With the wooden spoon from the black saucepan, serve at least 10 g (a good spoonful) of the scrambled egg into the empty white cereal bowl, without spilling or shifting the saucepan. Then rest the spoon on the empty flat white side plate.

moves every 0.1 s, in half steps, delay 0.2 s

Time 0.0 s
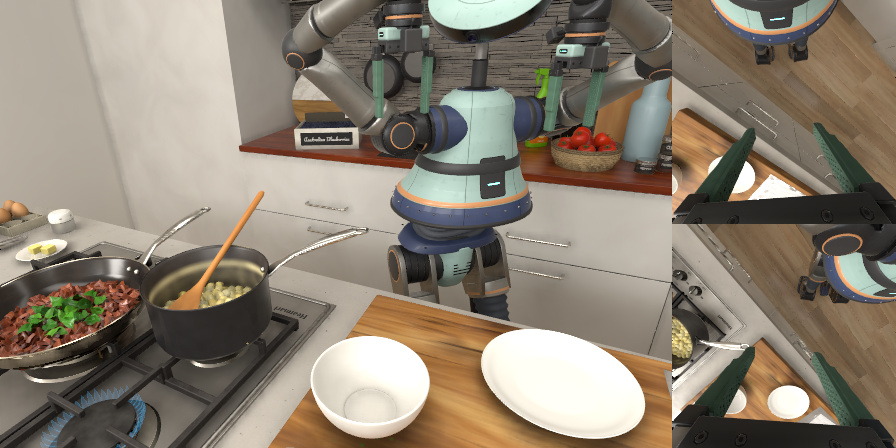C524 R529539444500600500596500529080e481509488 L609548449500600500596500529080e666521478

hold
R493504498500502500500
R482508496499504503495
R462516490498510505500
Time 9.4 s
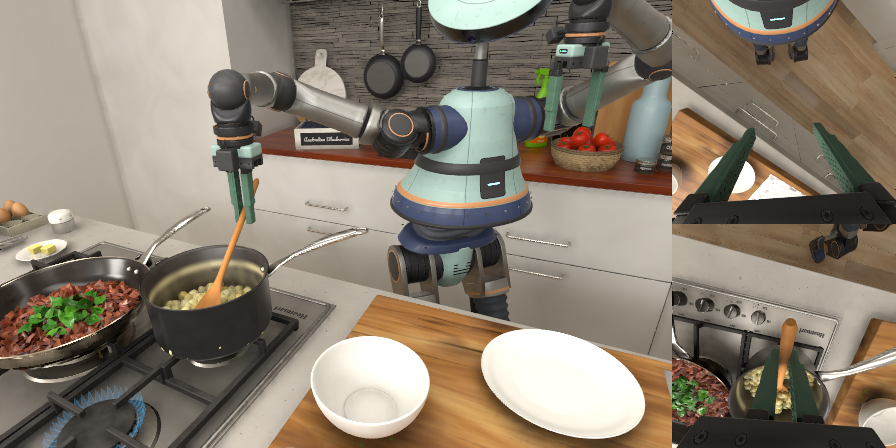C524 R453585426497600492594500466012e464532502 L609548449500600500596500529080e666521478

R499510496483500506500
R499502503485500505500
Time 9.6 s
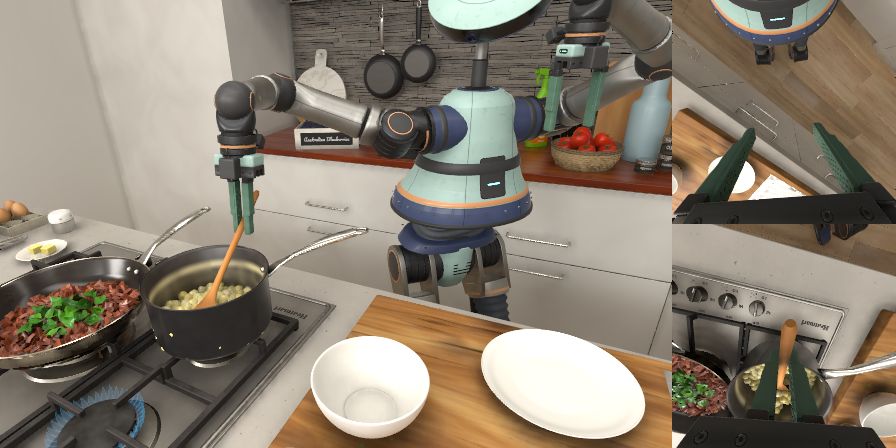C524 R453588425494599484594500466012e464532505 L609548449500600500596500529080e666521478

R500498506485500505500
R503498509487500505500
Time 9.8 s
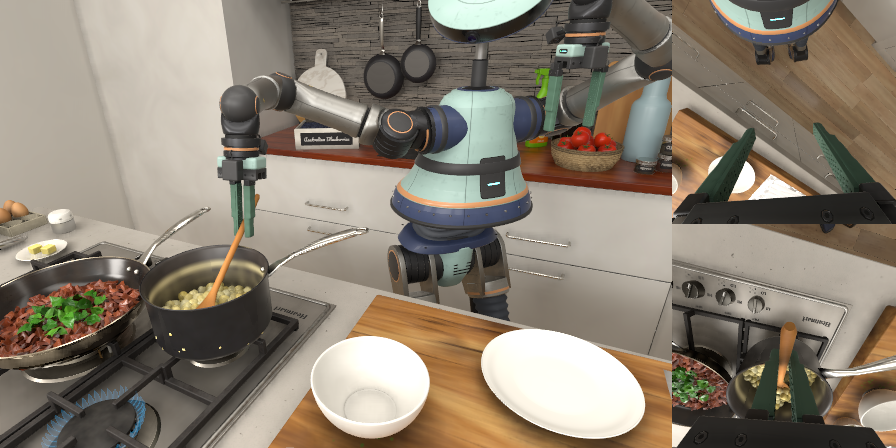C524 R452588425492597479594500466012e465532509 L609548449500600500596500529080e666521478

R503500509487500505500
R503502508487500505500
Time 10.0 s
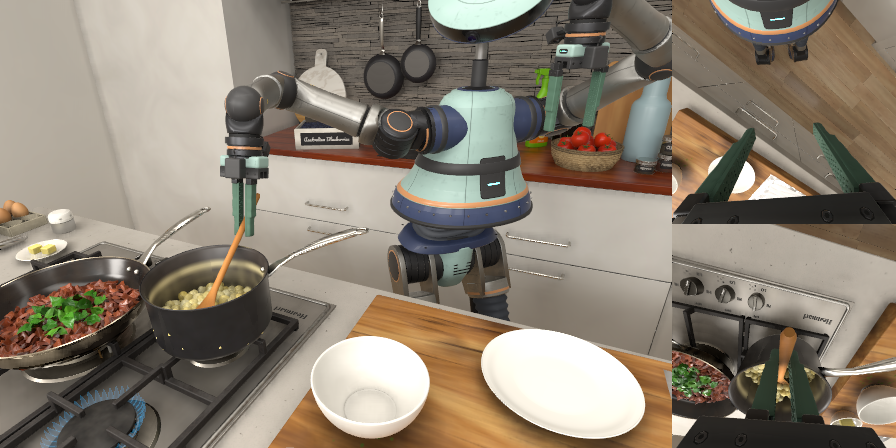C524 R453588426491596474594500466012e465532513 L609548449500600500596500529080e666521478

R503500508487500505500
R503502508487502505500
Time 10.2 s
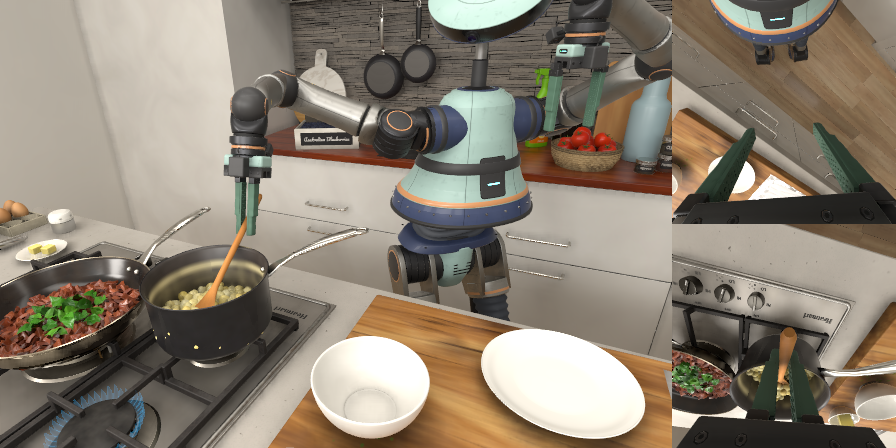C524 R453588426489594469594500466012e466532516 L609548449500600500596500529080e666521478

R501504508487500505500
R501504508487500505500
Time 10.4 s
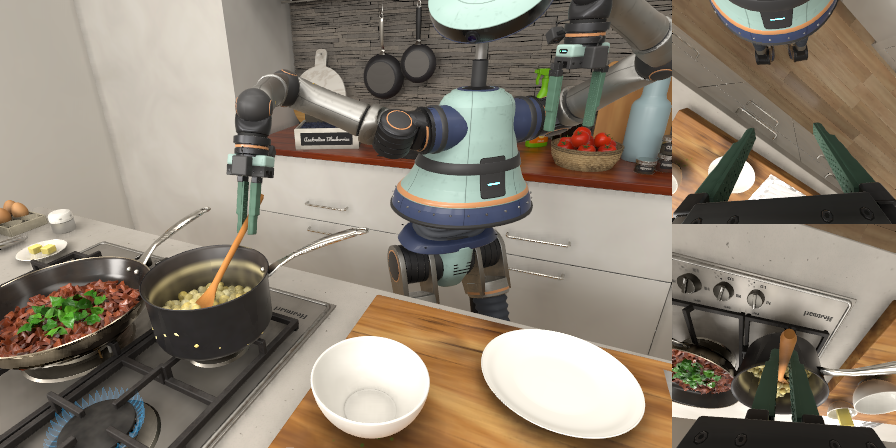C524 R454588427487593464594500466012e467532520 L609548449500600500596500529080e666521478

R502504512487500505500
R504504518487500505500e511512541
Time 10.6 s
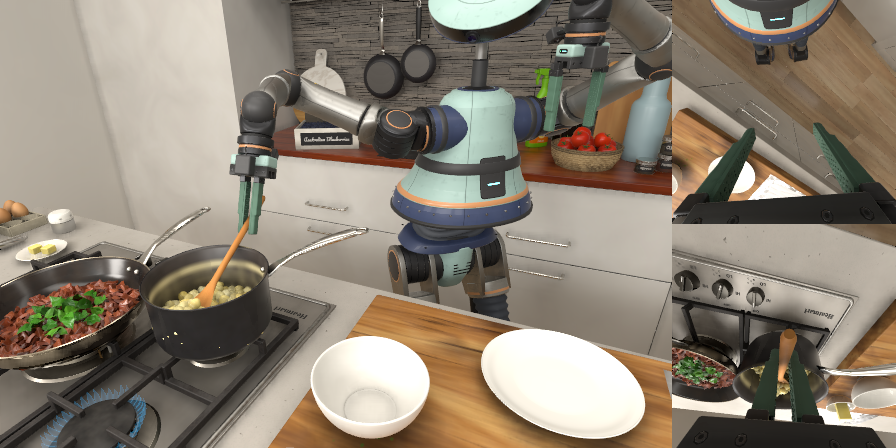C524 R454589428485590459594500466012e468532524 L609548449500600500596500529080e666521478

R506506523487500505500e509526548
R510506526485500505500e508542552
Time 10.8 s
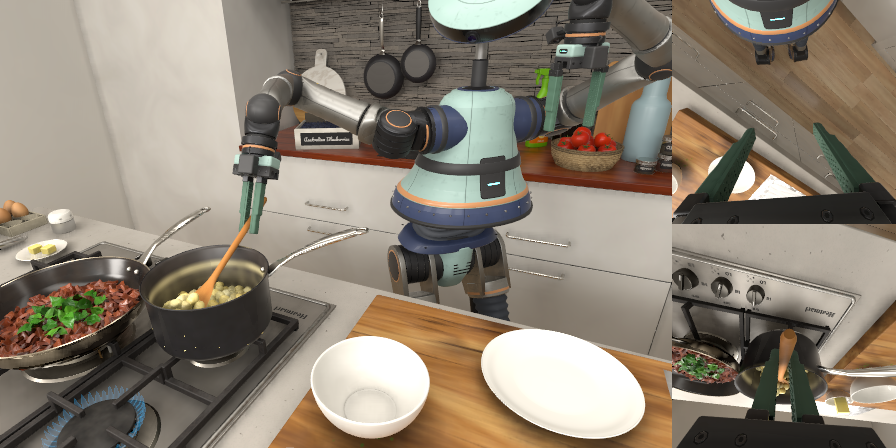C524 R454589430483587454594500466012e469533529 L609548449500600500596500529080e666521478

R509506524485500505500e510546552
R506504523485502505500e511552549
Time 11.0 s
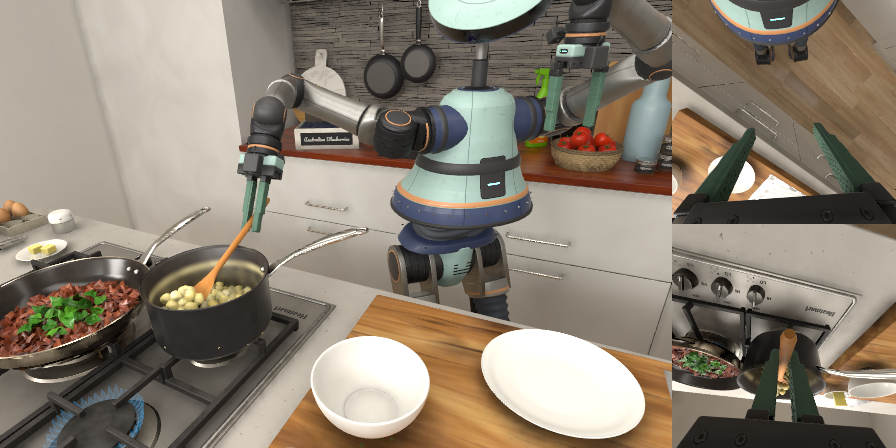C524 R455589432481583448594500466012e470538535 L609548449500600500596500529080e666521478

R504502518485500505500e512548540
R504498511485500505500e512546534
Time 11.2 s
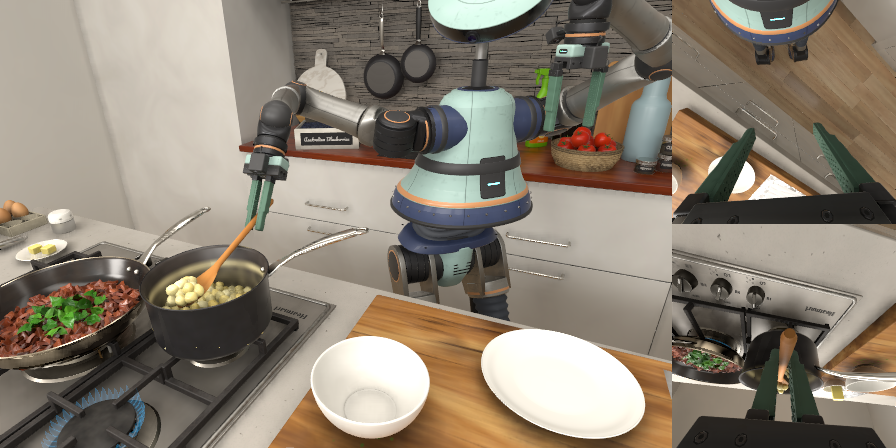C524 R456589435479580443594500466012e472543540 L609548449500600500596500529080e666521478

R503496508489500504500e506554521
R501496504492500503500e500556513
